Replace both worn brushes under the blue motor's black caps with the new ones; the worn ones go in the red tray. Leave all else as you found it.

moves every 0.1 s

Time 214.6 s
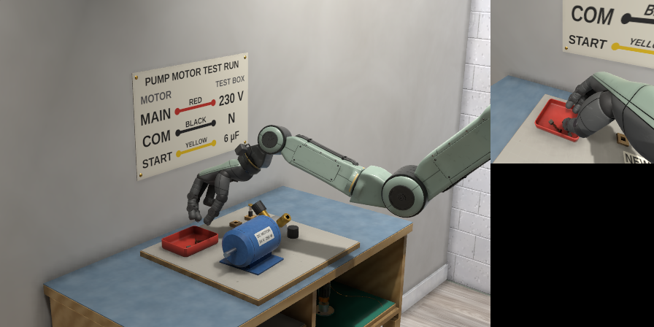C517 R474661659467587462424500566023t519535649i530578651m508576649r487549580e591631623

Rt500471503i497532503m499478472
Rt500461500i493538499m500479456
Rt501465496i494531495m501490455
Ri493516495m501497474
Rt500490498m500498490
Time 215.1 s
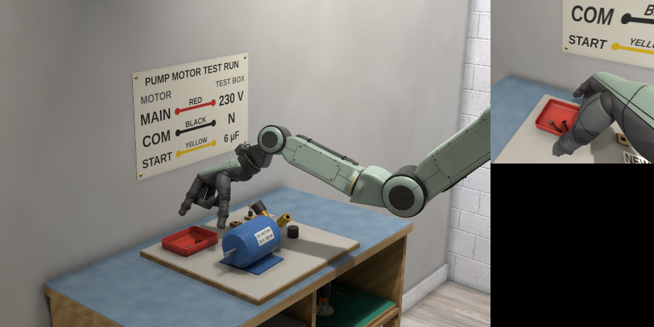C517 R473661659467587462424500566077t520491648i523620650m507553595r487549580e591631623

Rm500499494
hold
R502498503501500500500t500507501i499497500
R511490513504500498500t500511502i499494501
R520484525507500495500t500512501i500492500
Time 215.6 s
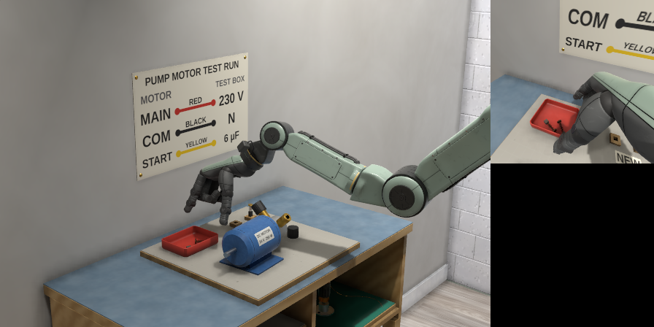C517 R477658663469589466425499566069t519495649i519614652m507552590r487549580e591632623

R524486531510500493500t500511500i500494499
R525493533511500492500t500510499
R525497533510500492500t500510500i500495499
R526498533509500492500t500510500i500493500
R526498533508500492500t500510500i500491500
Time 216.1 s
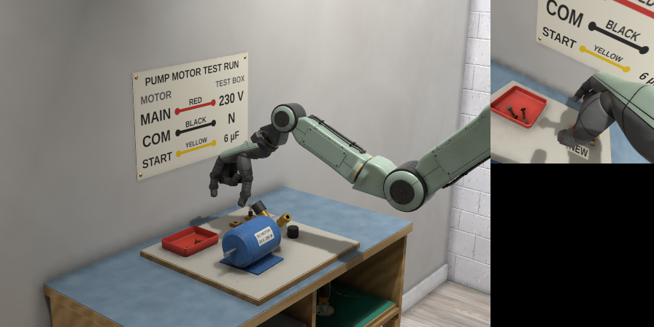C517 R491656682482597483424497565047t520512649i520604650m507552590r487549580e593631628

R526499534508500492500t500510500i500490500
R525500533509500491500t500510500i500489500
R523504530509500490500t500509500i500489500
R516513522508501491500t500509500i500489500
R509519513506501493500t500509500i500489500
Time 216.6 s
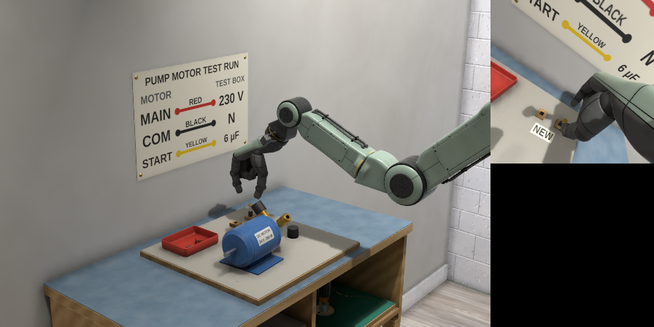C517 R502658698496600497424499565026t519525649i520589650m508552589r487549580e595629633

R504513505t500509500i501489500
R501504501501500499500t500501499i500495499m500500499r500500499
Rt500503499i500495499m500500497r500500497
Rt500501500i500498500m500501501r500499500
Rt500502501r500500501
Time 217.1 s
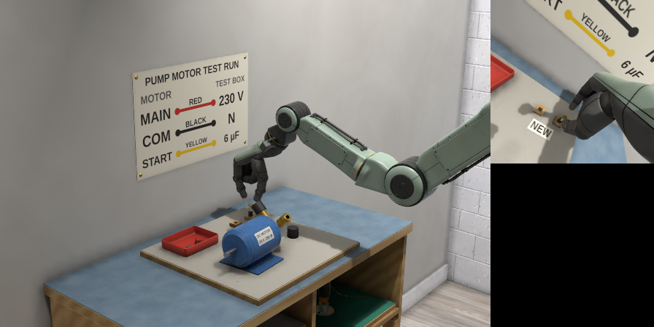C517 R503661699500600500424500566013t519533648i521578650m508552589r487548579e595629633

R500502499t500499500m500500502
R500509499t500503499i500496499m500500498r500501498
R500516499t500502500i500499500m501500500r500500501
R501519499i500501500m500500501r500500501
R501518500
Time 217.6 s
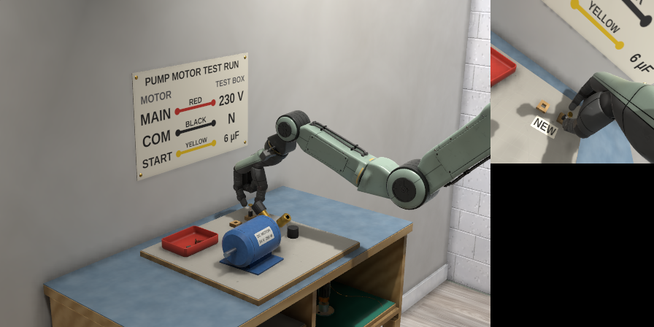C517 R504668699500600500424500566011t520535649i521577650m508552590r487549580e596631632

R500516500
R500513500
R500507500
hold
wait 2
Rt500504500i500497500
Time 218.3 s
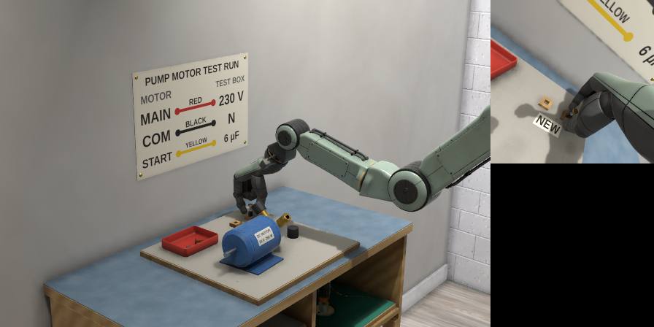C517 R503673699499600500424500566011t520535649i521578650m508552590r487549580e597632631

Rt500505500i500496500
Rt500505500i500496500
Rt500504500i501496500
Rt500504500i501496500
Rt500504500i501496500
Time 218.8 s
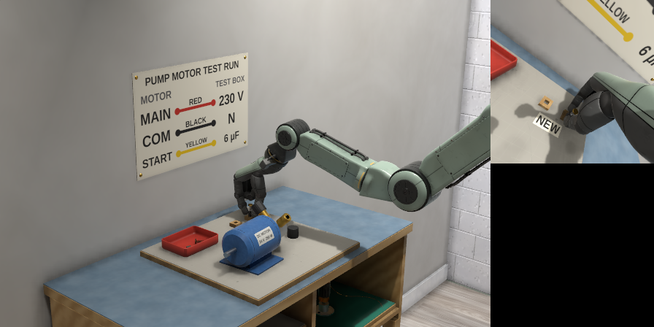C517 R503673699499600500424500566001t520542649i522572650m508552590r487549580e597632631

Rt500504500i500496500
Rt500504500i500496500
Rt499500500
Rt500503499i500497499m500500499r500500499
Rt501507498i501495498m500499496r500500496
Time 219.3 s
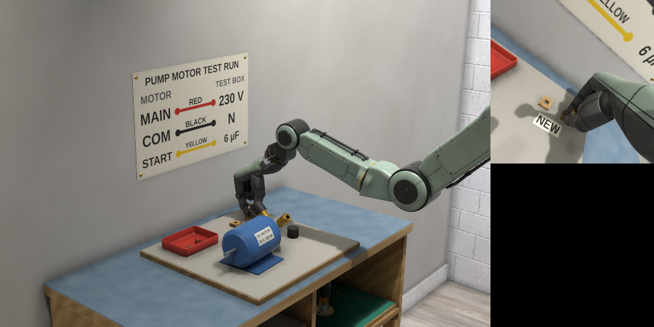C517 R504673699499600500424500566000t519544649i522568650m508552590r487549580e597632631

hold
R500495500t501507498i501494498m500500496r500500496
R500488500m500500496r500500497
R500473497m500500496r500500497
R500457493m500500496r500500497
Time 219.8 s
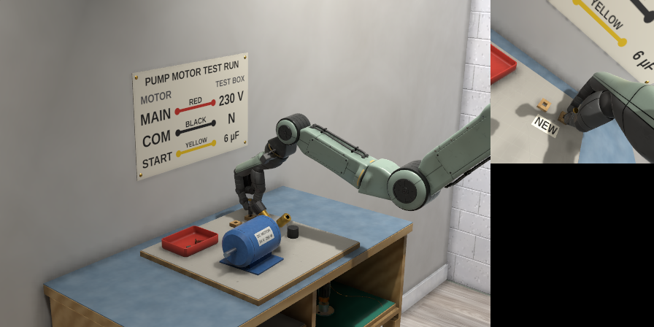C517 R504667698499600500424500566000t520546649i522568650m508552583r487549574e596631631

R499453484503500502500m500500496r500501497
R499459473508501505500
R500466465510501507500m500501498r500501498
R502466459511501509500
R507469456511501509500
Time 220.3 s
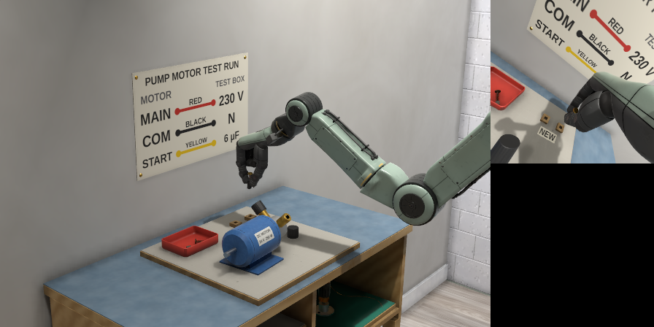C517 R503645684488598514427482565000t520546649i522568650m508553579r487550570e599638621

R516476457510500509500
R525483458510499510500
R532487457509498511500
R536490457509498511500
R535494459509498510500
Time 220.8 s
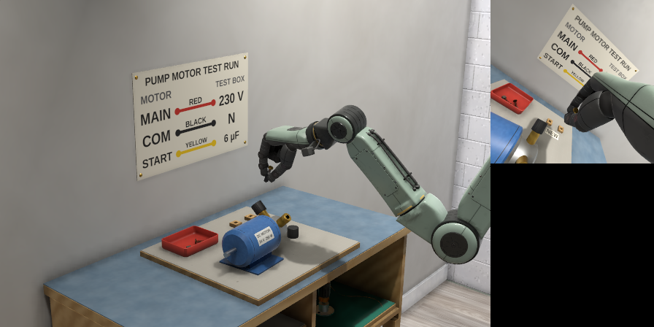C517 R515635664470591530431458559000t520546649i522568650m508553579r487550570e618653603

R533498461508498510500
R529505464507497510500
R526512468507496510500
R523517471506496509500
R516525476506496508500
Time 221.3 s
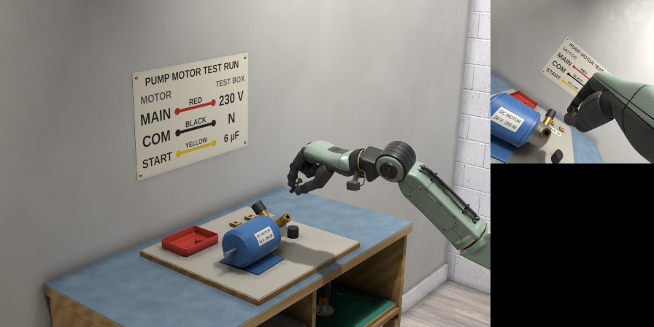C517 R532637644450577540440436547000t520546649i522568650m508553579r487550570e650660589

R508532484505497508500
R498529495503498505500
R491520504
R493510505
R498504502
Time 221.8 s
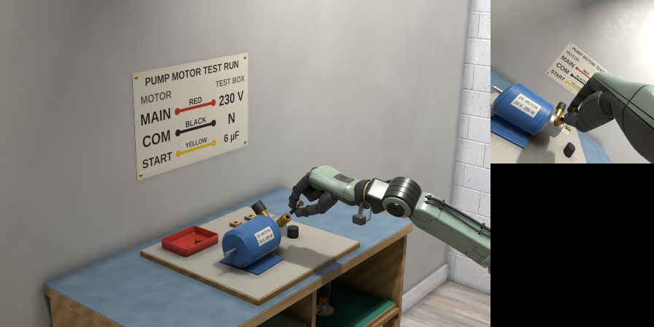C517 R531649641443571543443429542000t520546649i522568650m508553579r487550570e661659586

hold
hold
R499502501
R497504501
R497504501
